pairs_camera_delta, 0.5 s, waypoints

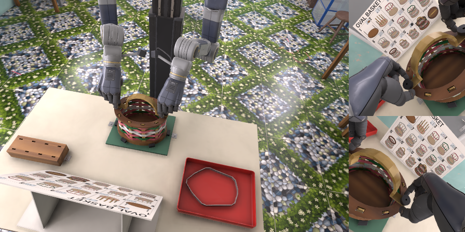R -214 -53 882, -7 63 78, -7 77 -63, 15, tips 13 26 124, 16 68 125, 7 44 65, -9 41 58, -22 41 53. L -35 -18 870, -8 62 78, 40 -70 60, 13, tips 15 -28 124, 15 -69 125, 6 -43 64, -10 -41 57, -22 -41 52. Base. Camera 813, 7 -63 -77

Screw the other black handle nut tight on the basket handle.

R: position x=-2 y=+1 z=-2 rotation rx=+3.0 ry=-30.9 rz=-37.9 grip=-9 thumb thumb_x=+2 thumb_y=+8 thumb_z=-1 index index_x=+0 index_y=-9 index_z=-2 middle middle_x=+0 middle_y=+0 middle_z=+7 ring ring_x=-1 ring_y=-1 ring_z=+7 little little_x=+0 little_y=-2 little_z=+5 | L: position x=-1 y=+1 z=-1 rotation rx=+3.3 ry=-30.4 rz=-37.8 grip=-13 thumb thumb_x=+0 thumb_y=-9 thumb_z=-2 index index_x=+1 index_y=+8 index_z=-2 middle middle_x=+0 middle_y=-1 middle_z=+8 ring ring_x=+0 ring_y=+1 ring_z=+7 little little_x=+1 little_y=+2 little_z=+5 | base forward=+0 left=+0 turn_left=+0.0
